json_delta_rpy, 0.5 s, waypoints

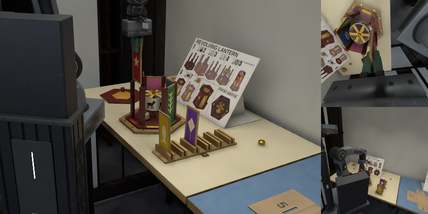R 192 -229 1108, 1 0 -100, -63 78 -1, 3. Base. Camera -1200 -533 1449, 92 14 -37, 16 -99 2

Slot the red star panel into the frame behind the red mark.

{"arm": {"position": {"x": 0.0, "y": -0.1, "z": -13.0}, "rotation": {"roll": 0.0, "pitch": 0.0, "yaw": 0.5}, "grip": 0.00}, "base": {"forward": -0.1, "left": 0.0, "turn_left": 0.0}}
